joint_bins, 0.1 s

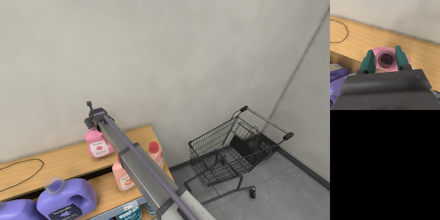R joints -54 200 200 8 -46 169, 589 758 1181, 34 62 -71, 88 -48 0, 49. Torso joints 843. Base. Camera 43 191 1741, 80 17 -57, 21 -98 0

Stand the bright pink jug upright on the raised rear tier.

128 128 128 128 128 128 106 125 128 128 128
